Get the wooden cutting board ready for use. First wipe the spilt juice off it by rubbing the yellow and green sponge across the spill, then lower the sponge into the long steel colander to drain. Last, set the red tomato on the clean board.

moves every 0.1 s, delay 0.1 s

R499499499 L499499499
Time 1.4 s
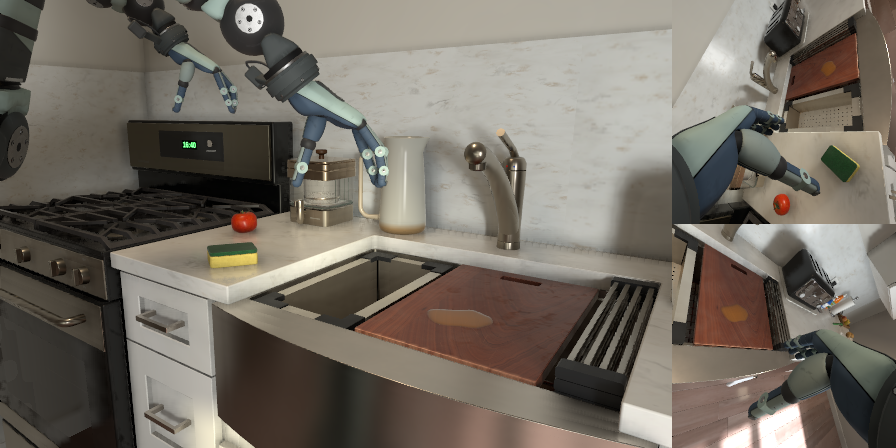C512 R502519403499600499599501516081t513490603i518589604m503590605r489590602e446458342 L440497488499600500401499484081t513510603i518411604m503411605r489410602e400436427

Le497499501
Le491498501
R499500498 Le486497501
R498499491 L501505500500497499500
R498499481 L505514504499492498500
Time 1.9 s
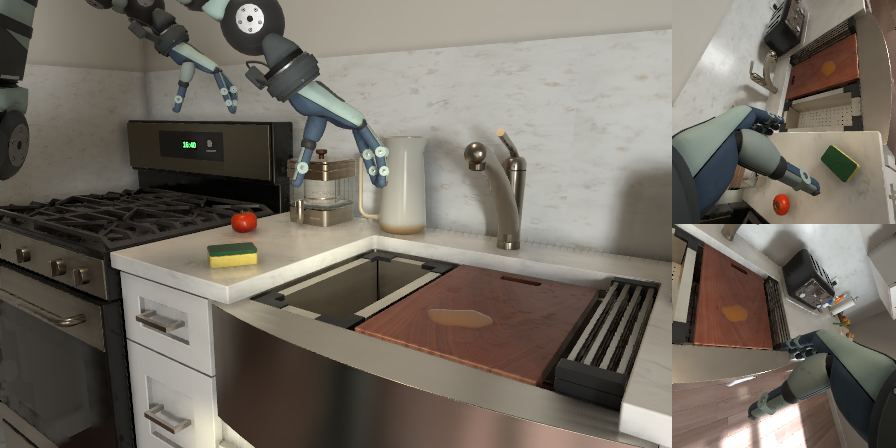C512 R502519403499600499599501516081t513490603i518589604m503590605r489590602e446459342 L440497488499600499401499484081t513510603i518411604m503411605r489410602e396435427

R498499467 L510524508499487498500
R498500453 L514530511498483498500
R498499445 L514534511498481497500e528510506
R497499444 L512535511498480497500e529511506
R496499453 L509534510498481497500e526511506
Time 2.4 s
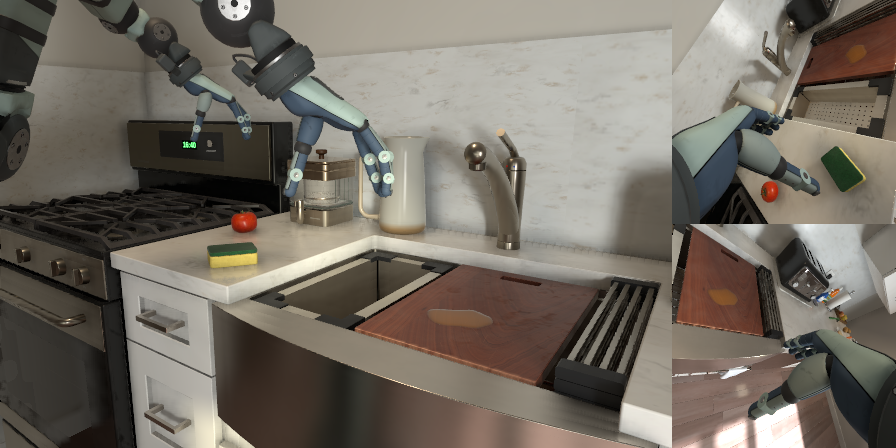C512 R501519382499600500599501516081t513490603i518589604m503590605r489590602e448454324 L446512494504600497409502458081t513510603i518411604m503411605r489410602e405438428

R496498466 L507532509498482497500e523511506
R497499480 L504527507498482496500e520510501
L502521504499482495500
L500516502500482494500
L500514501501482494500
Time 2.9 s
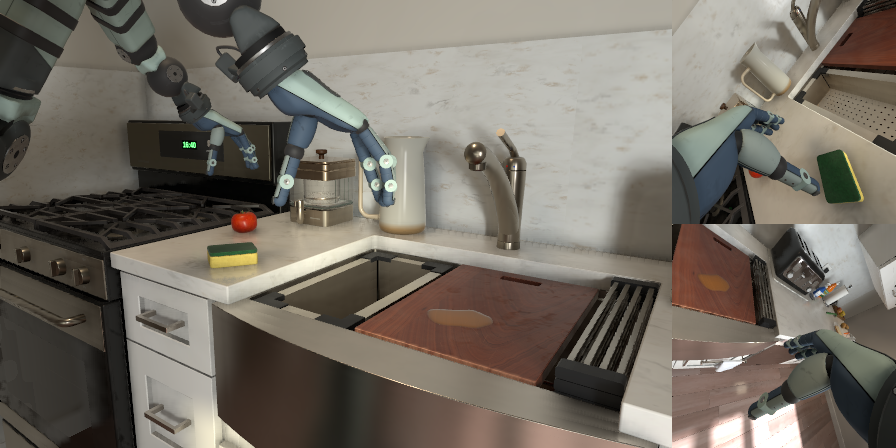C512 R500519370499600499599501516081t513490603i518589604m503590605r489590602e447453309 L449527498512599496429506430081t513510603i518411604m503411605r489410602e415443429

L499514500501481494500
L499514499501481494500
L499514499500481494500
L499514499500482494500
L498515499500482494500
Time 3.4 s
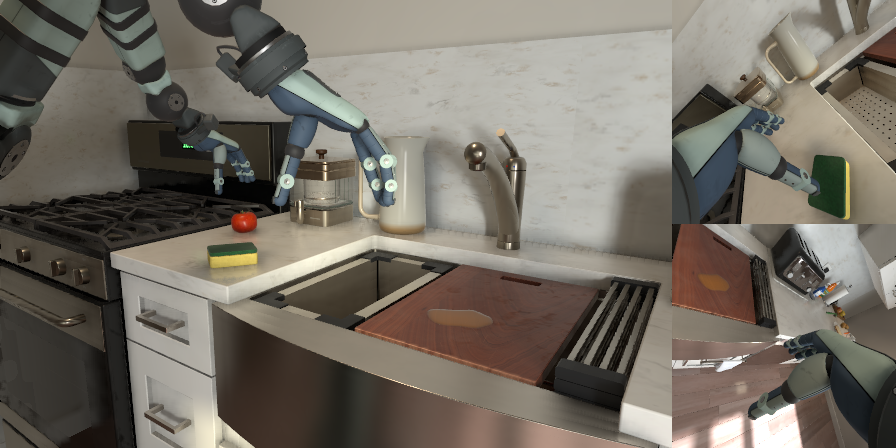C512 R500519370499600499599501516081t513490603i518589604m503590605r489590602e447453309 L449534498523597503458513410081t513510603i518411604m503411605r489410602e424447423

L497515499500481495500
L497515499501481495500e517517484
L498515499501481494500e510511489
L498515499500481494500e508509493
L497515499500481494500e508509495
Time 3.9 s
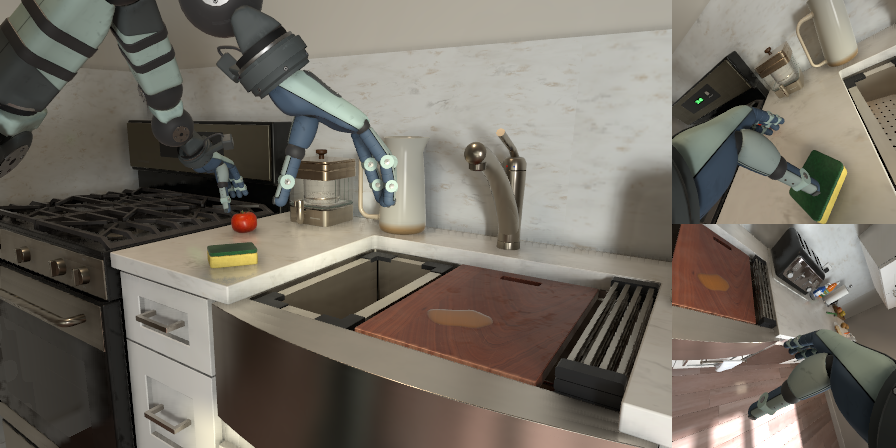C512 R500519370499600499599501516081t513490603i518589604m503590605r489590602e447453309 L449542499529595514491517402081t513510603i518411604m503411605r489410602e432455416

L497515499500481494500e508509498
L497516498500481494500e508508501
L498516498500481494500e509509503
L498516499501482495500e510511505
L498518499501484495500e510512508
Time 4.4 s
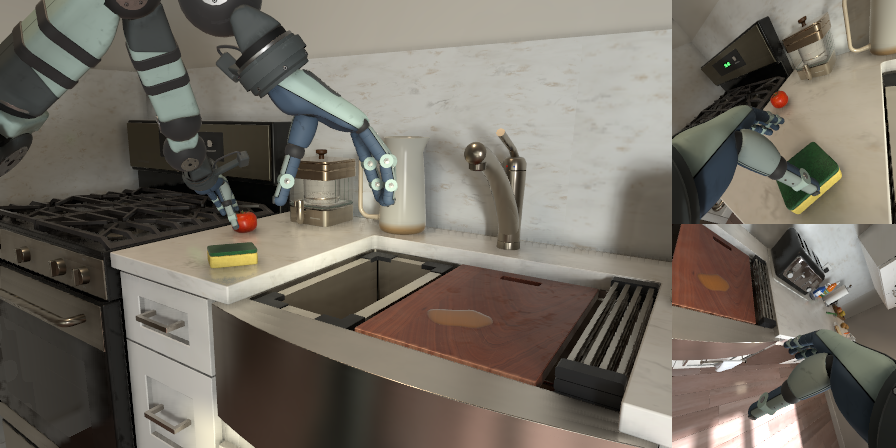C512 R500519370499600499599501516081t513490603i518589604m503590605r489590602e447453309 L448551499533591525526517405081t513510603i518411604m503411605r489410602e436459416

L498520499500487496500e511513511
L498516499500491497500e508510510
Le504505505
hold
hold
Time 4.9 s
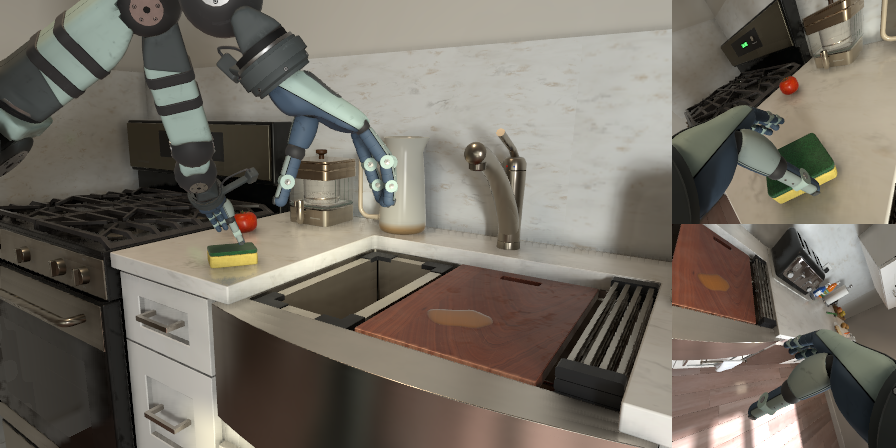C512 R500519370499600499599501516081t513490603i518589604m503590605r489590602e447453309 L448558499533589531542516411081t513510603i518411604m503410605r489410602e440464420

hold
hold
hold
R499499499
hold
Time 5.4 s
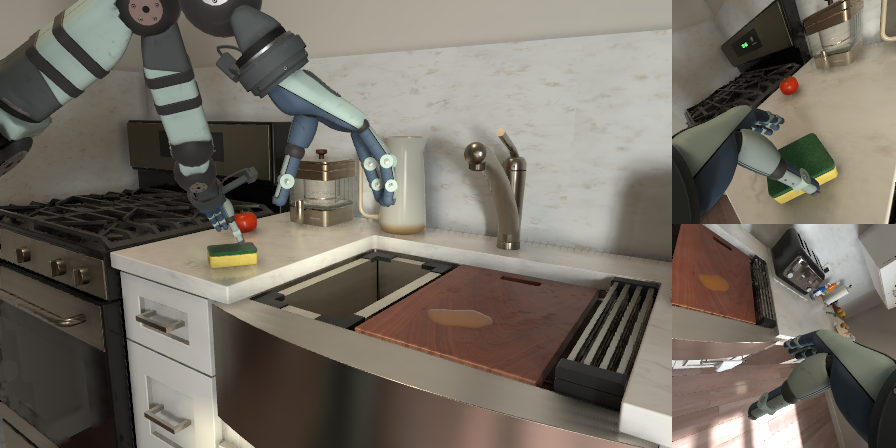C512 R500519370499600499599501516081t513490603i518589604m503590605r489590602e447453309 L448558499533589531542516411081t513510603i518411604m503411605r489410602e440464420

hold
hold
L498505500t500499500i500501500r500503500
L497513500t500491502i500505501m500503500
R499500499 L496519500t500499500i500501500m500501500r500501500
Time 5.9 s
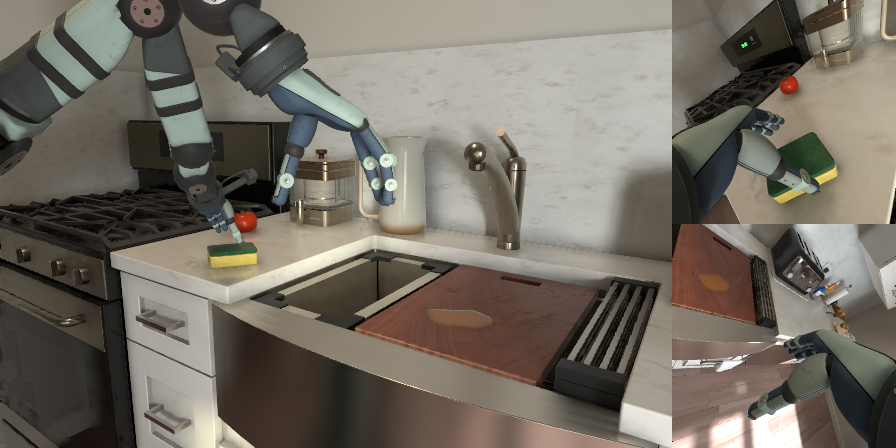C512 R500519370499600499599501516081t513490603i518589604m503590605r489590602e447453309 L447559499533589531542516411081t513509604i518412605m503411605r490412602e440464421

L497521500499501500500t500501500m500502500
L497518500i500499500
L497514500t500501500
L497508500r500501500
hold
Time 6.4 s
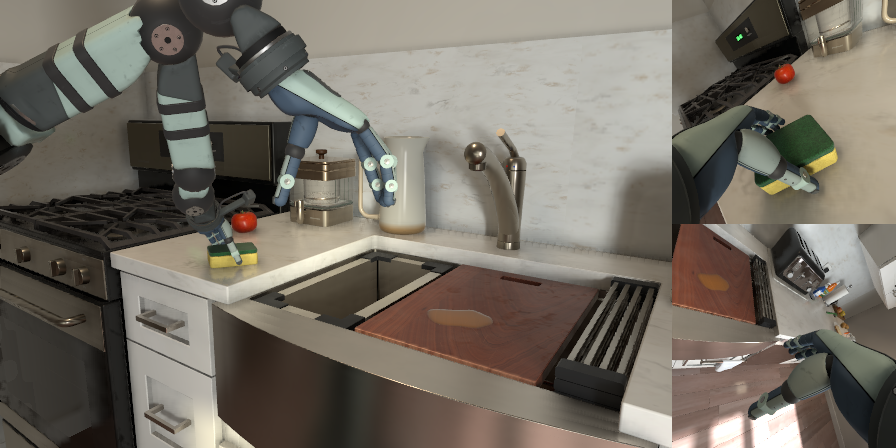C512 R500519370499600499599501516081t513490603i518589604m503590605r489590602e447453309 L446568499533590530541515410081t513509604i518413605m503413605r490412602e445472424

hold
hold
Lt500496500i500505500m500504500r500503500
Lt500493500i500508500m500507500r500507500
Lt500491500i500510500m500510500r500510500
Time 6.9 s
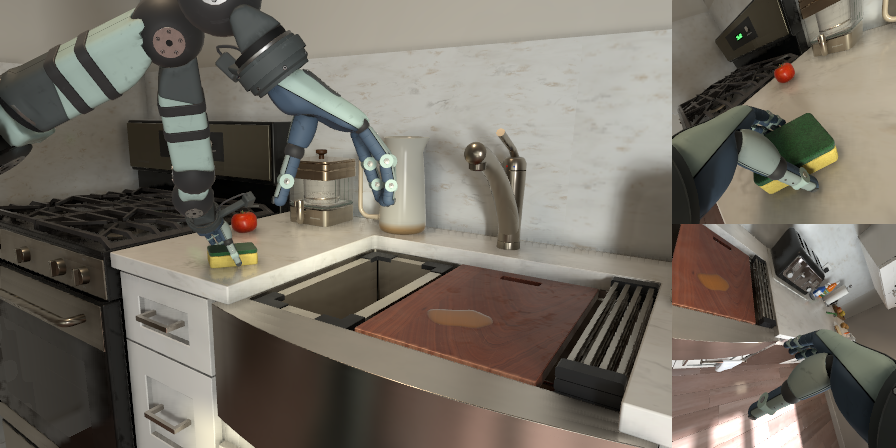C512 R500519370499600499599501516081t513490603i518589604m503590605r489590602e447453309 L446569499533590530541515410077t513506604i518417605m503415605r490415602e445473424

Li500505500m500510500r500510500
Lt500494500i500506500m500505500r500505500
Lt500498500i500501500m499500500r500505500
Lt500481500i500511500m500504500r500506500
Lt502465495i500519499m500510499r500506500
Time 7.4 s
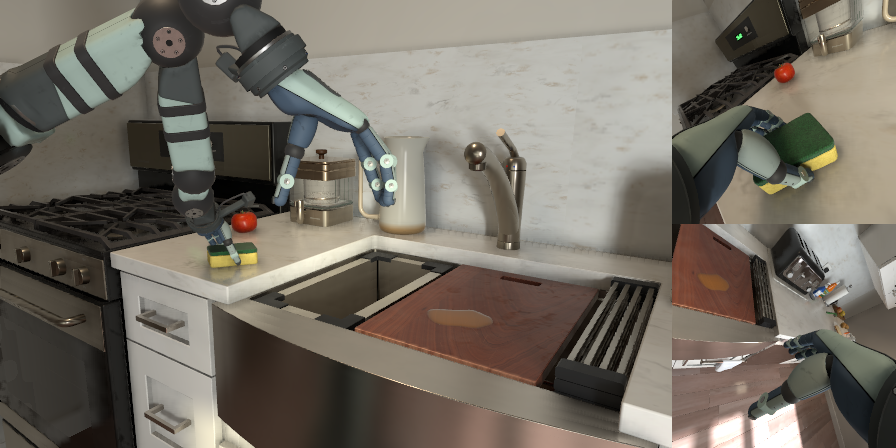C512 R500519370499600499599501516081t513490603i518589604m503590605r489590602e447453309 L446569499533590530541515410061t513499604i518425605m503424605r490425602e445473424

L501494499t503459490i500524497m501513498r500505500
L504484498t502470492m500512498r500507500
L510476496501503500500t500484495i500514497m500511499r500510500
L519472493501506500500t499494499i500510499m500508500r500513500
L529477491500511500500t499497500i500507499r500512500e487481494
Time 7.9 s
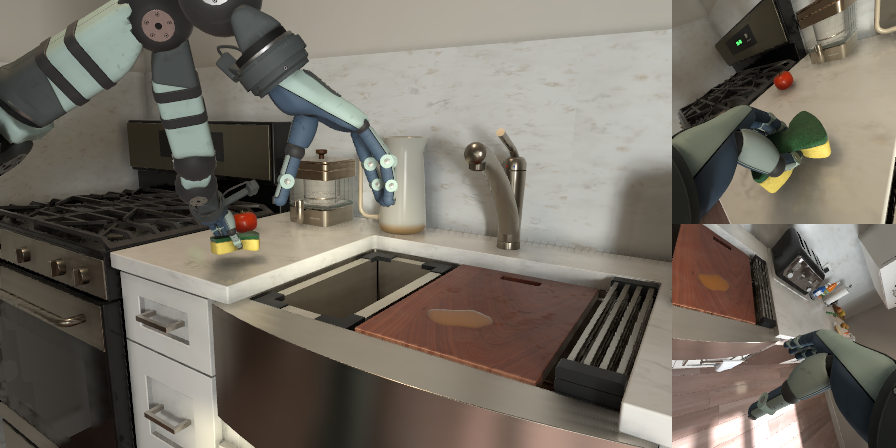C512 R500519370499600499599501516081t513490603i518589604m503590605r489590602e447453309 L449562498533589530538516409025t515476603i518439605m503437604r489433603e443468422

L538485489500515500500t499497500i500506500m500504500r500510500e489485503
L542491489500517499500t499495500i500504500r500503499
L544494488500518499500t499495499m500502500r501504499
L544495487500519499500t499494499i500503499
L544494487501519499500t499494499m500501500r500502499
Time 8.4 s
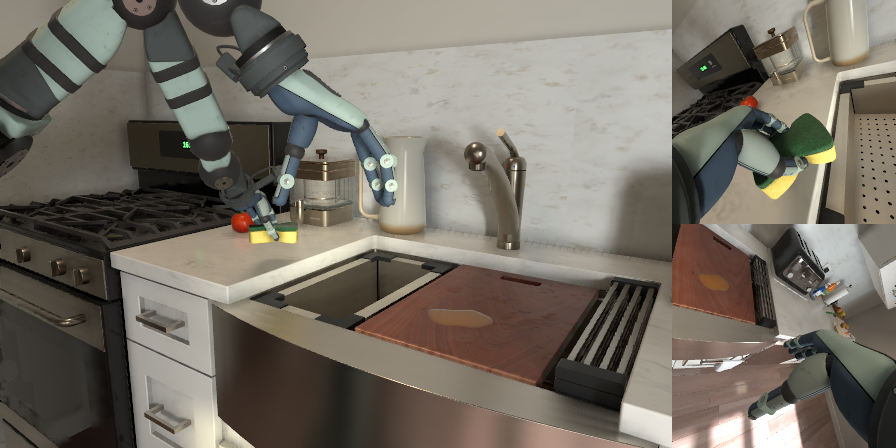C512 R500519370499600499599501516081t513490603i518589604m503590605r489590602e447453309 L471556492541589519512515402034t514485605i518439606m503439605r489439603e438461421

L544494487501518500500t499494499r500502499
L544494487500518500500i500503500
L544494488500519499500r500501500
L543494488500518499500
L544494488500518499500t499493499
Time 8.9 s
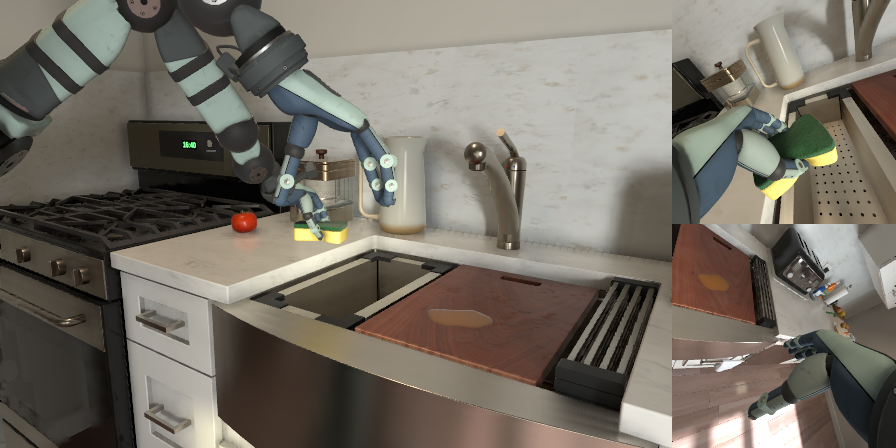C512 R500519370499600499599501516081t513490603i518589604m503590605r489590602e447453309 L495554486545589505479516404038t514488605i518438606m503438606r489438603e438462423

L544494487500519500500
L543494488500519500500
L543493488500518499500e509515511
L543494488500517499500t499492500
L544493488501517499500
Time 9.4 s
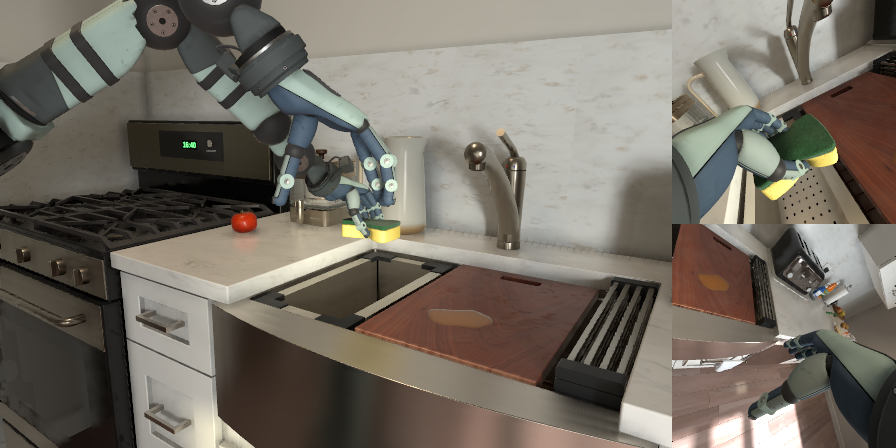C512 R500519370499600499599501516081t513490603i518589604m503590605r489590602e447453309 L519551479544589489448515416039t513489605i518438606m503438606r489437603e441467429

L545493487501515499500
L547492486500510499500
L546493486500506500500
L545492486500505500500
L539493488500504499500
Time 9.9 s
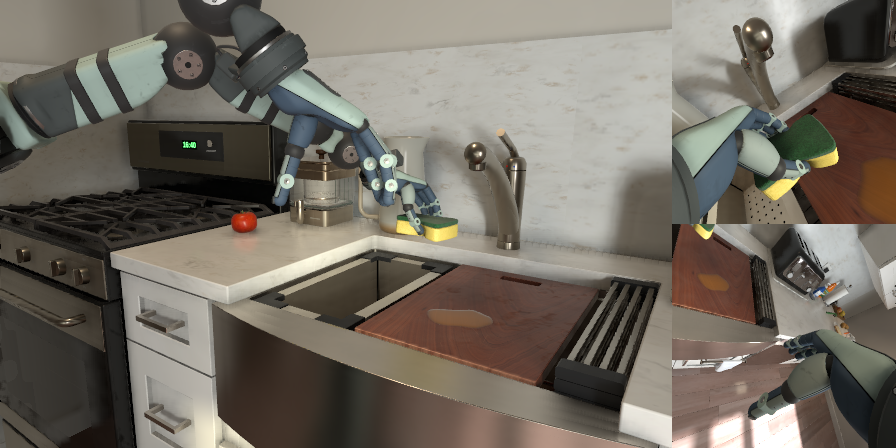C512 R500519370499600499599501516081t513490603i518589604m503590605r489590602e447453309 L544549473540589481432515428040t513490605i518438606m503438606r489437603e447480436

L530494491500503499500
L519495494501502499500
L507496497
L500497498500501499500
hold
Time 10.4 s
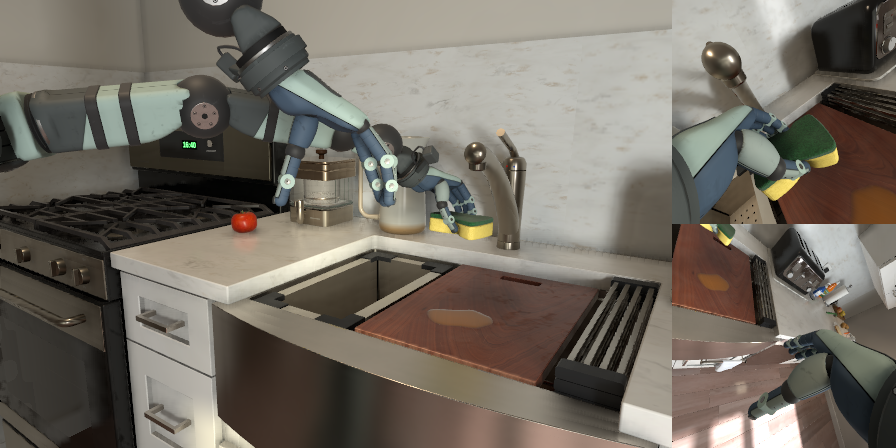C512 R500519370499600499599501516081t513490603i518589604m503590605r489590602e447453309 L556547469540589480430516431040t513490605i518438606m503438606r489437603e451497441

hold
hold
hold
hold
L495498498
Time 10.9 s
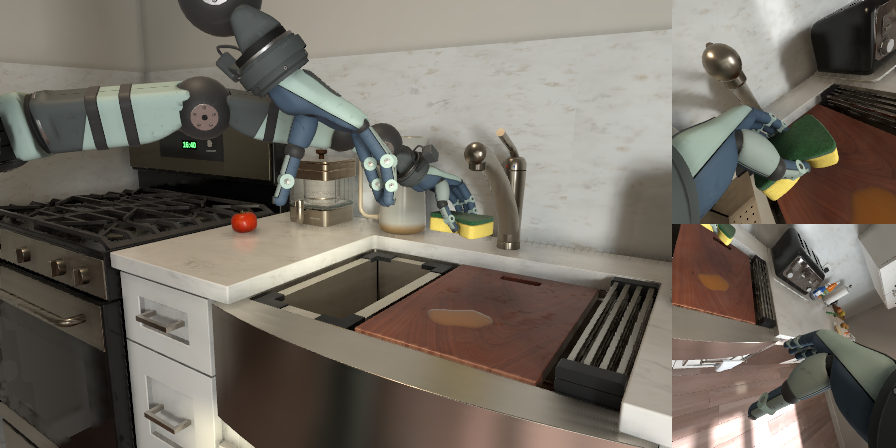C512 R500519370499600499599501516081t513490603i518589604m503590605r489590602e447453309 L557547469540589479429516431040t513490605i518438606m503438606r489437603e450497441

hold
hold
hold
hold
R499500500 L497501499
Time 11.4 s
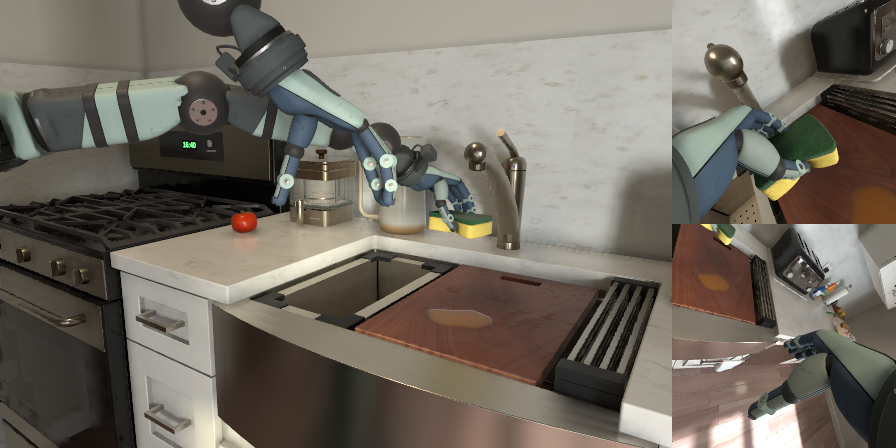C512 R500519370499600499599501516081t513490603i518589604m503590605r489590602e447453309 L556547469540589479429516431040t513490605i518438606m503438606r489437603e450495440

R499505499e503508501 L497505498e501511500
R498513499e502516501 L497512498e501519500
R499521499e502523501 L498520498e501526501
R499526499e503525501 L498526499e501530502
R499526499e503524501 L498525500e501529502
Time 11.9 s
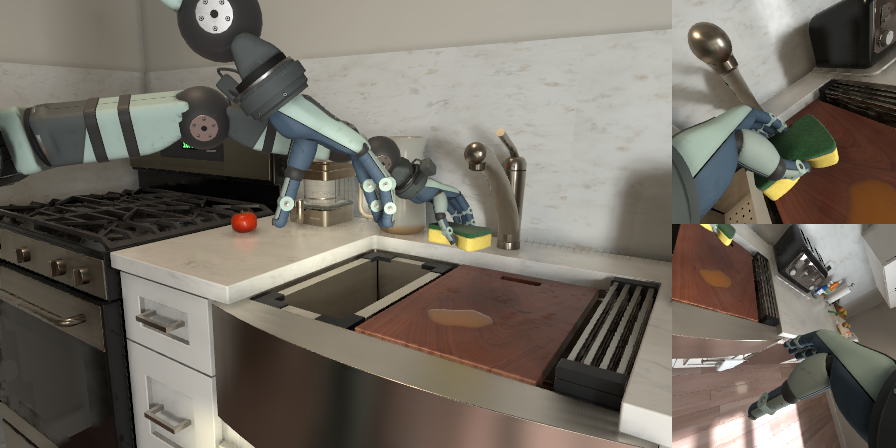C512 R500526370499600499599501516081t513490603i518589604m503590605r489590602e447459309 L556554469540589479429516431040t513490605i518438606m503438606r489437603e451501440

R499521499e502522501 L498521499e500526501
R498520499e501522501 L497519499e500525501
R498520499e501523501 L497520499e500526501
R499520499e501523501 L497519499e500526501
R499520500e501523502 L498520499e500526501
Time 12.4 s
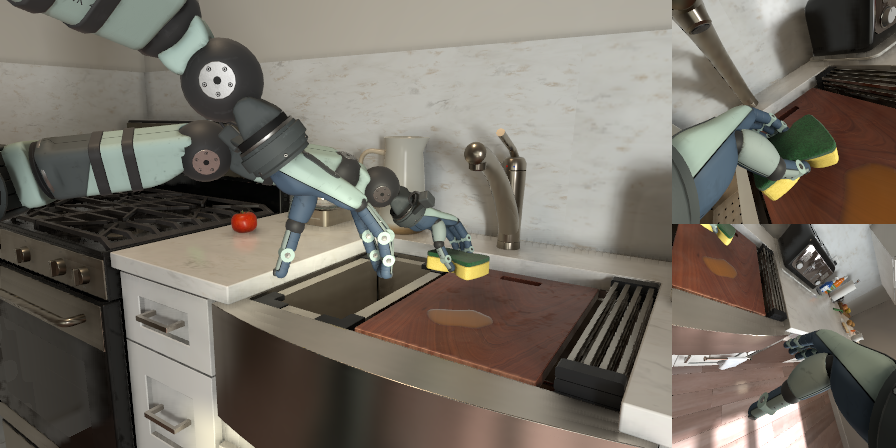C512 R500538370499600499599501516081t513490603i518589604m503590605r489590602e447470309 L556566469540589479429516431040t513490605i518438606m503438606r489437603e451513440

R499520500e501523502 L498519498e500525501
R499515499e500520501 L498514499e500522501
R499506499e500512501 L497505499e500514501
hold
hold
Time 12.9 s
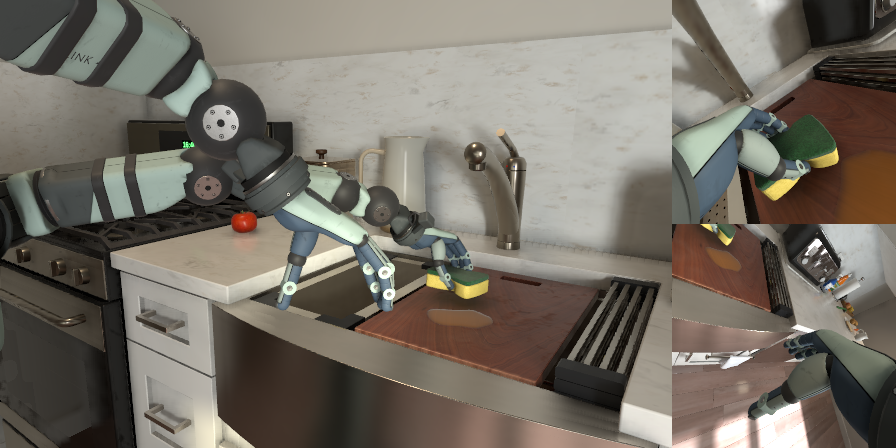C512 R500545370499600499599501516081t513490603i518589604m503590605r489590602e447480309 L556573469540589479429516431040t513490605i518438606m503438606r489437603e450522440

hold
hold
L499507500
L499513498500499500500
L500515492
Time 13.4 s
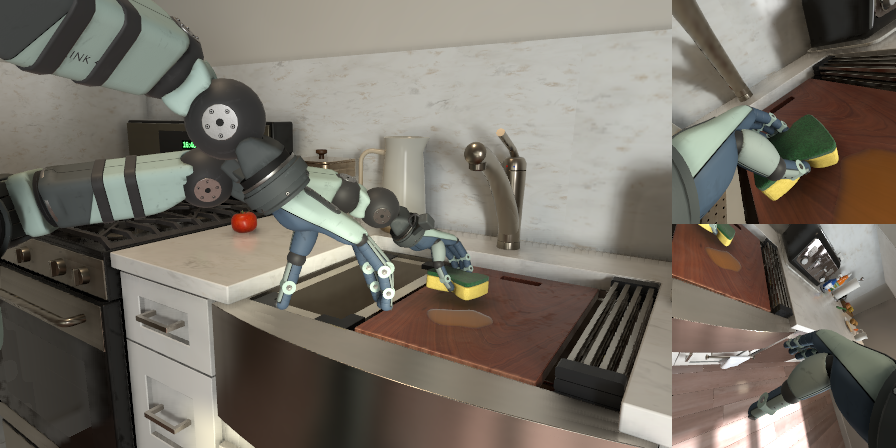C512 R500545370499600499599501516081t513490603i518589604m503590605r489590602e447480309 L556575469540589479429516431040t513490605i518438606m503438606r489437603e451523440

L502511483
L504505471
L506502461
L506501455
L506501455
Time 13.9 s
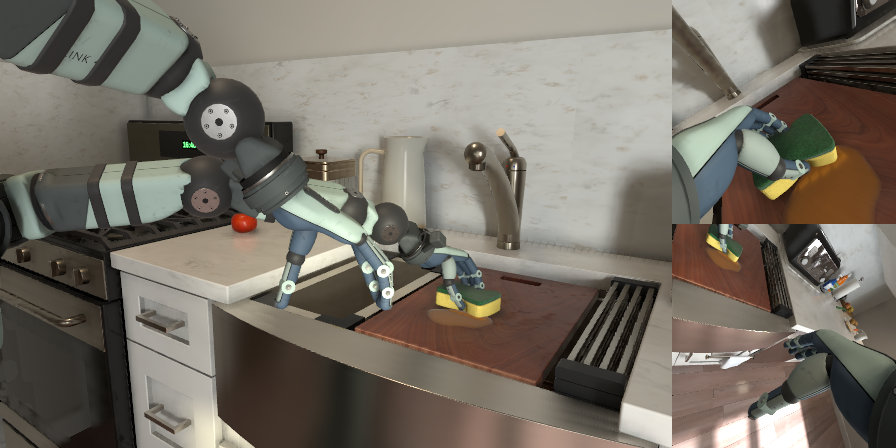C512 R500545370499600499599501516081t513490603i518589604m503590605r489590602e447480309 L559579457541589479430516431039t513490605i518438606m503438606r489437603e452525434

L504500455
L501501456
L492500458r500502499
L481500464
L470500474r500501499
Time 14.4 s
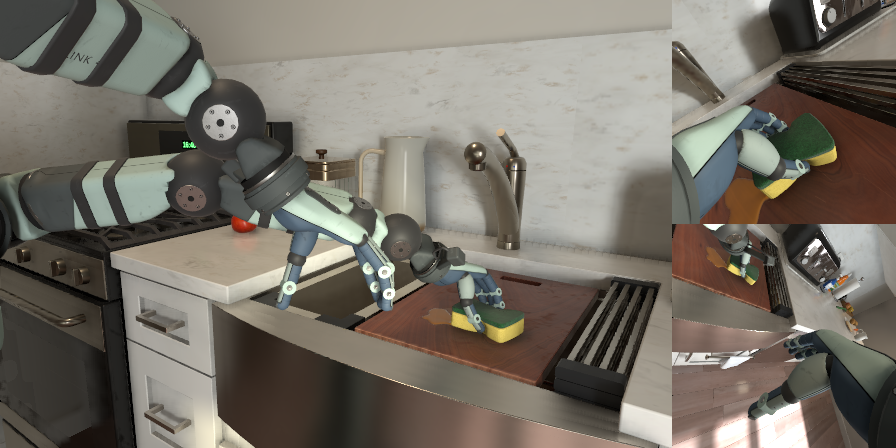C512 R500545370499600499599501516081t513490603i518589604m503590605r489590602e447480309 L559579435541589480430516431039t513489605i518438606m503438606r489436603e453522420

L466500488e488464484
L473500512r501501500e493475507
L485500533r501500500e499489525
L492500545
L493501545
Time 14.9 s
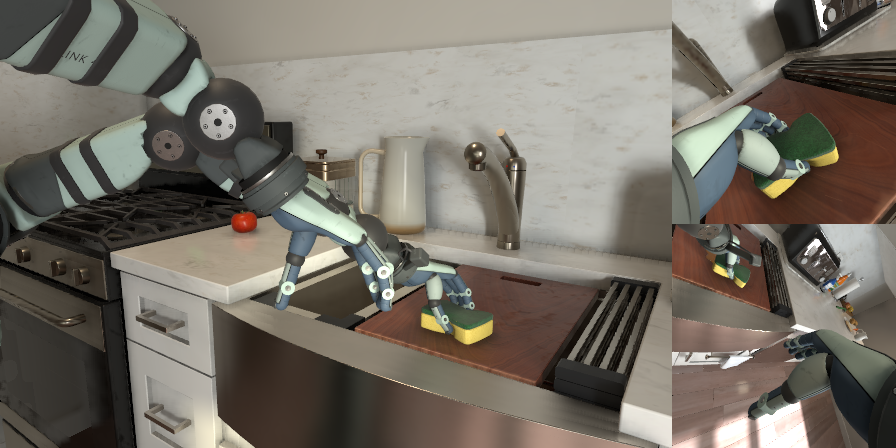C512 R500545369499600500599501516081t513490603i518589604m503590605r489590602e447480309 L547579438541589480430516431039t513489605i518438606m503437606r490435602e449506417

L492500545
L492499542
L494500536
L496500527
L497500514
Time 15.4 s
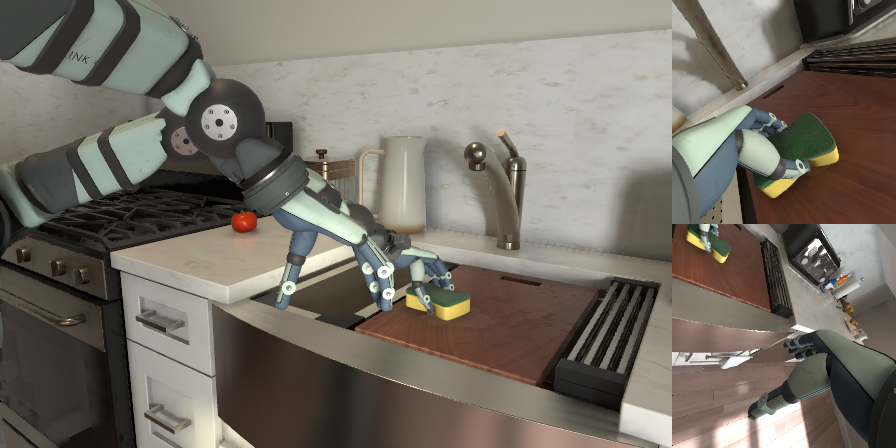C512 R500545370499600499599501516081t513490603i518589604m503590605r489590602e447480309 L544579459540589480430516431039t513489605i518438606m503437606r490434602e448506430

hold
hold
hold
L496490503
L491481508500499500500
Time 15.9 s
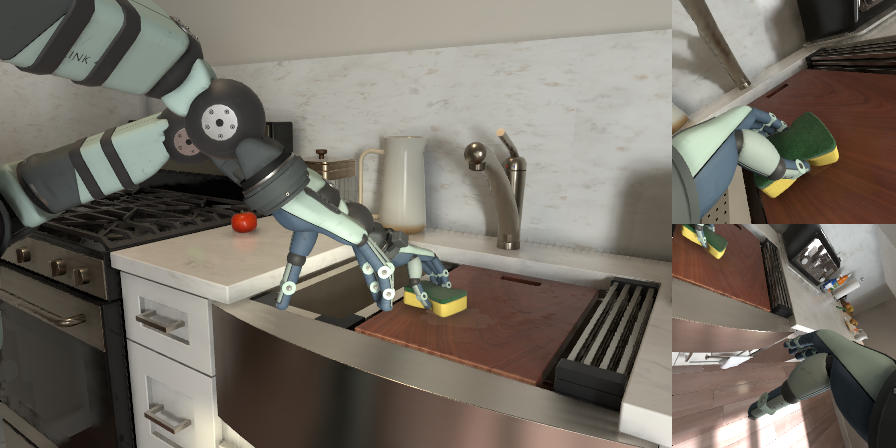C512 R500545370499600499599501516081t513490603i518589604m503590605r489590602e447480309 L544579461540589479430516431039t513489605i518438606m503437606r490434602e448506433

L481476517500495501500
L471477525501491503500
R498499499 L464485531501488505500r499500500
L461493534501486506500
L460498536501485506500
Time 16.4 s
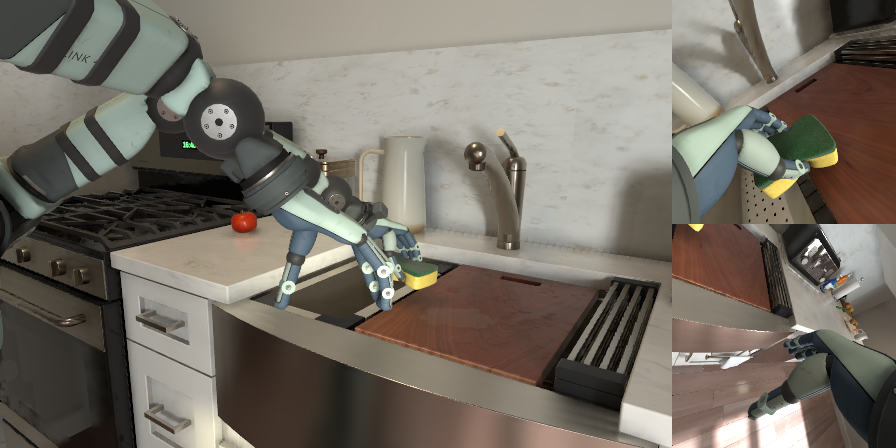C512 R500545370499600499599501516081t513490603i518589604m503590605r489590602e447480309 L531570473538591486439513422039t513489605i518438606m503437606r489433602e442495433

L461500535501485506500e494491499
L464508533501485506500e499498500
L470518527502487505500
L480534518501492503500
L489547509
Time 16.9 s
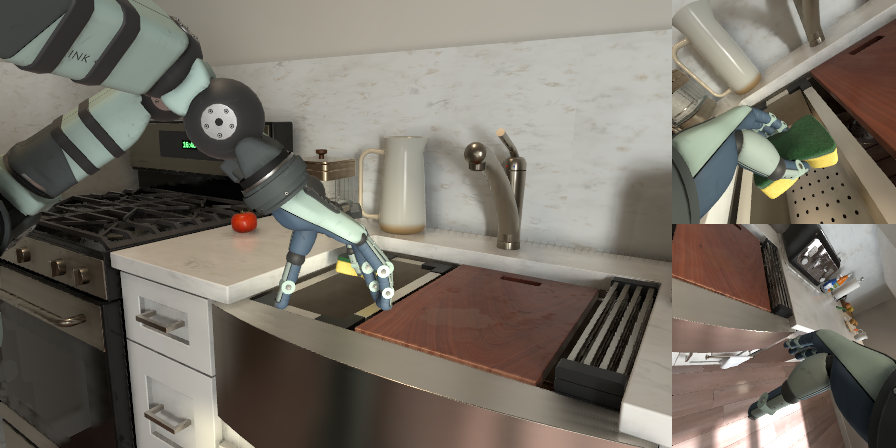C512 R500545370499600499599501516081t513490603i518589604m503590605r489590602e447480309 L513575490531595497460511409039t513489605i518438606m503437606r489433603e439491434

L496553503
L499552500
L499545499
L499535499
L499524499
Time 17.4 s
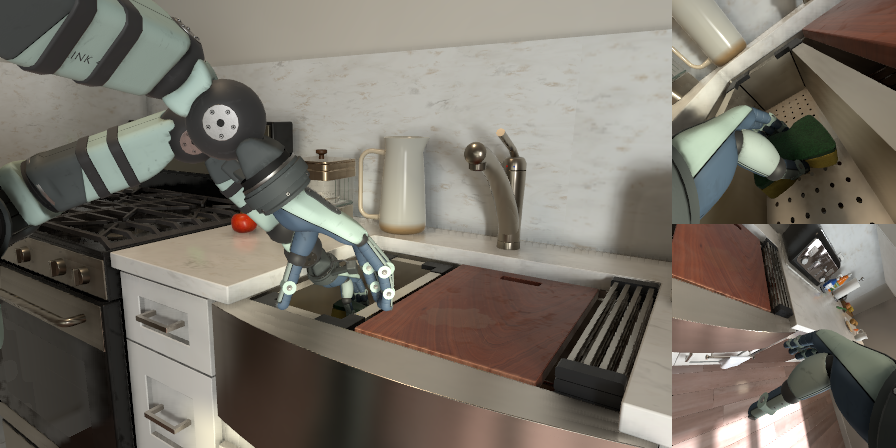C512 R500545370499600499599501516081t513490603i518589604m503590605r489590602e447480309 L511601492531595497460510409039t513489605i518438606m503437606r489433603e446506439

L499517498
L499508499
L499502499
hold
hold
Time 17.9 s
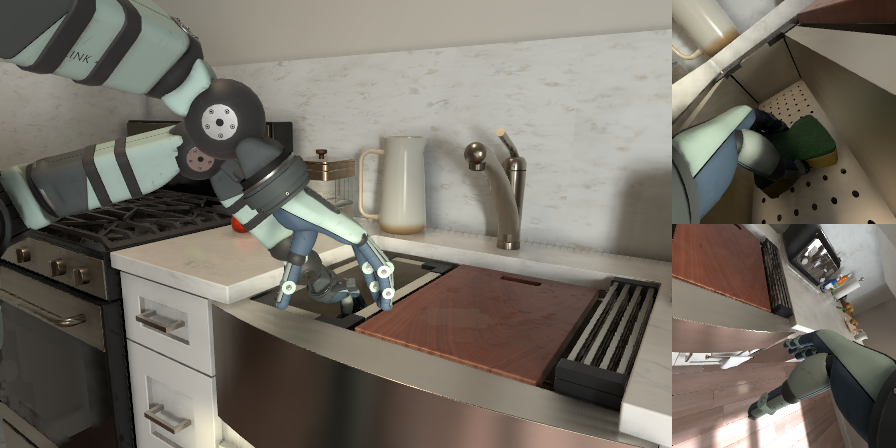C512 R500545370499600499599501516081t513490603i518589604m503590605r489590602e447480309 L511607491531595497460510409039t513489605i518438606m503437606r489433603e448512440

hold
hold
L500499500
L501498500
hold
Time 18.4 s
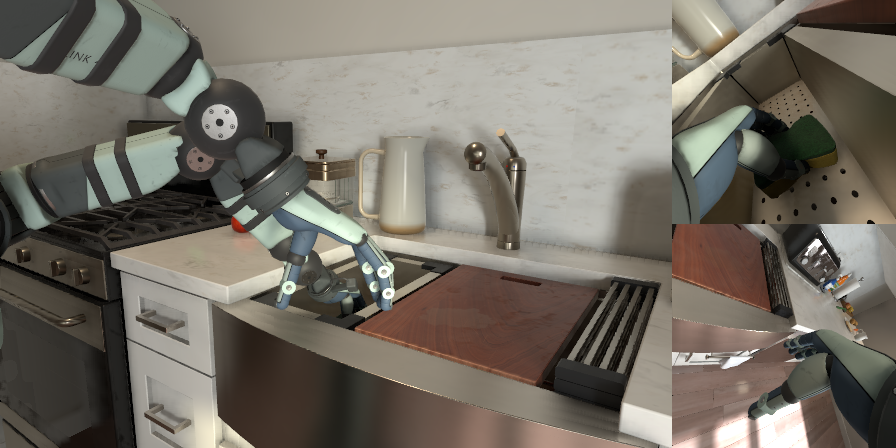C512 R500545370499600499599501516081t513490603i518589604m503590605r489590602e447480309 L511607492531595497460510409039t513489605i518438606m503437606r489433603e448512440

hold
hold
Lt500494500i500501500m500500499r500499500
Lt500503501i500492501m500491501r500492500
Lt500513500i500482500m500482500r501486500
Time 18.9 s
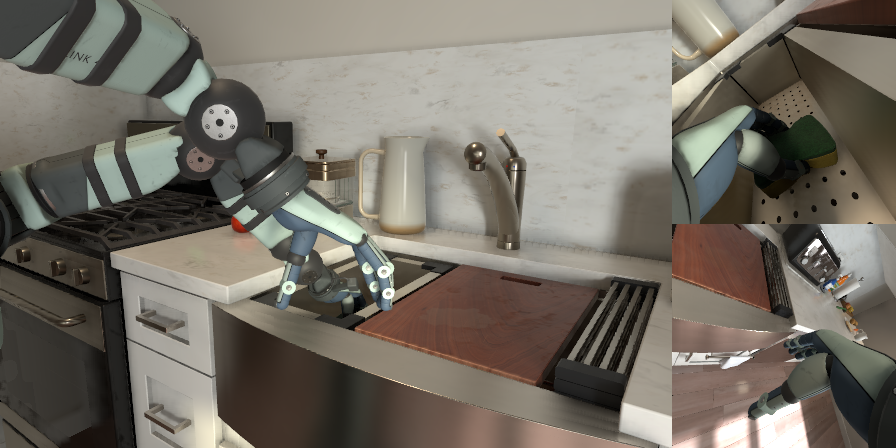C512 R500545370499600499599501516081t513490603i518589604m503590605r489590602e447480309 L511607492531595497460510409042t513491605i518436606m503435606r489432603e448512440

Lt500514499i500481499m500482499r501486499
Lt500512498i500485498m500486498r500489499
Lt500506499i500494499m500494499r500495500
Lt500501500m500499500r500498500
Li500502500
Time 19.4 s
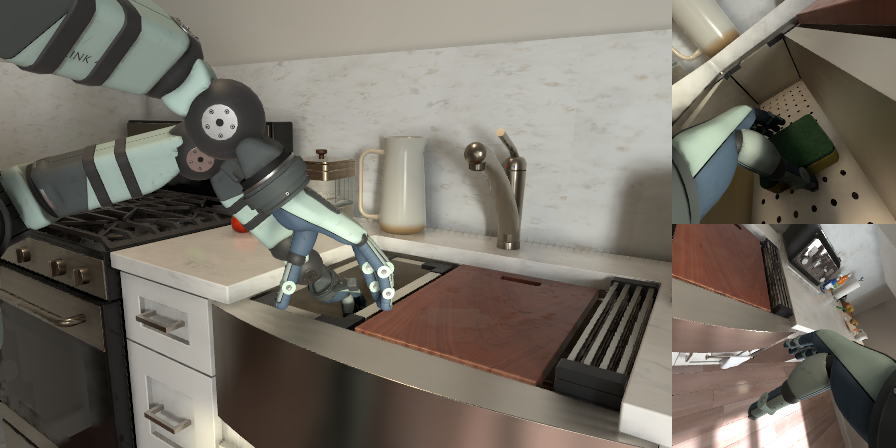C512 R500545370499600499599501516081t513490603i518589604m503590605r489590602e447480309 L511607492531595497460510409080t513507604i518414605m503414605r490415602e448512440

hold
hold
hold
L499488500t500504499i500496499m500496500r500496500
L499475499t500505499i500495499m500495500r500495500
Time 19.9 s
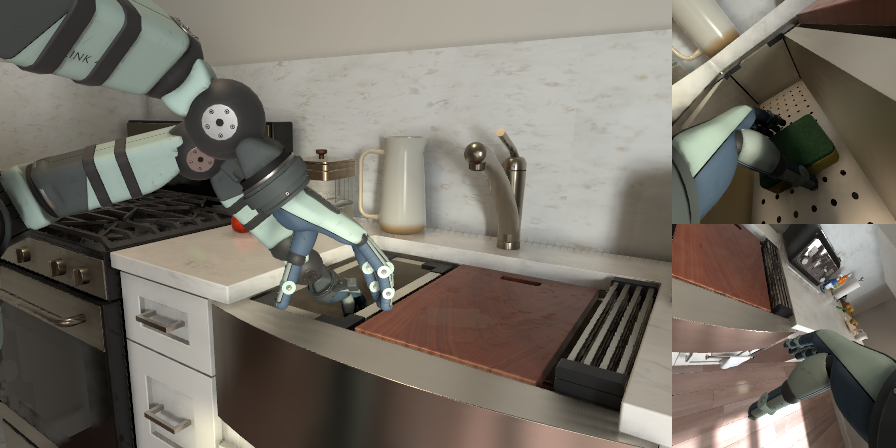C512 R500545370499600499599501516081t513490603i518589604m503590605r489590602e447480309 L511607492531595497460510409078t513506605i518416605m503415605r490415602e448512440

L499460499
L499450499e488469491
L499443499
L499442499
L499443499
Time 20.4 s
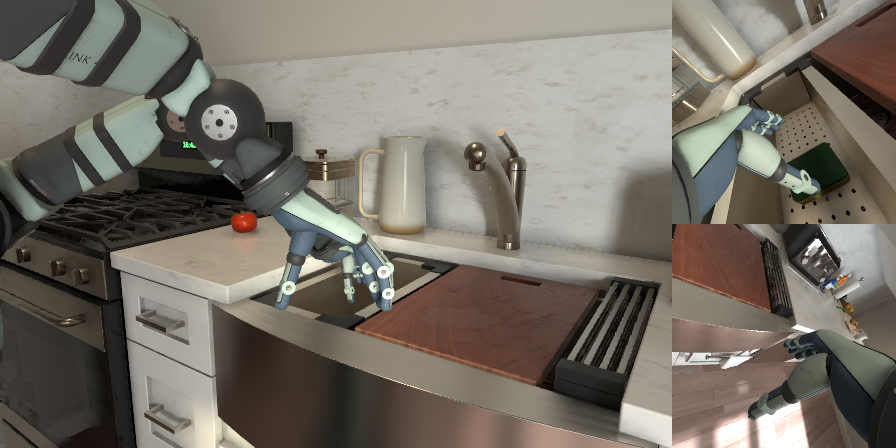C512 R500545370499600499599501516081t513490603i518589604m503590605r489590602e447480309 L511583492531595497461510409081t513511603i518411604m503411605r490410602e443498437

L498443501
L492445506
L486449513501500501500
L476460524502499503500
L469473532502498504500
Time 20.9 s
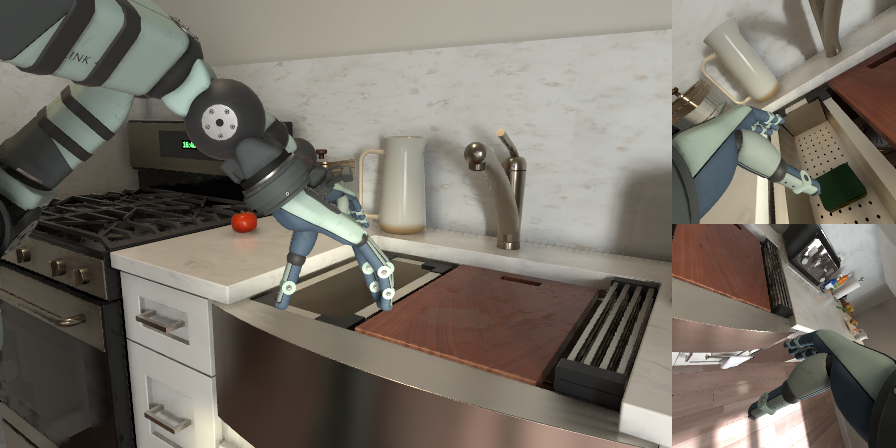C512 R500545370499600499599501516081t513490603i518589604m503590605r489590602e447480309 L508555496530595498461510409081t513511603i518411604m503411605r490410602e432482435

L464486537502497504500
L462494540502497504500
L461497541502497504500
L461498540503498505500
L461498540503498505500
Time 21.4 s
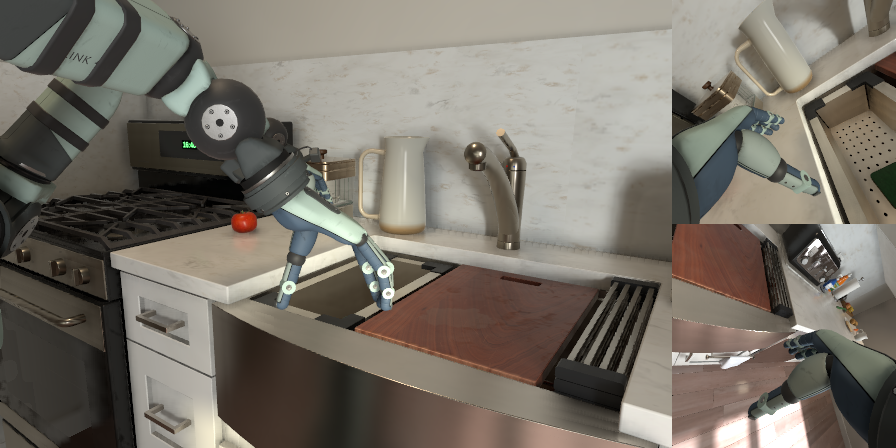C512 R500545370499600499599501516081t513490603i518589604m503590605r489590602e447480309 L488550516523597502465511407081t513511603i518411604m503411605r490410602e423477442

L462497539502497504500e494502518
L461497540502497504500
L462497540503497504500
L461497540503497504500
L461497539503498504500
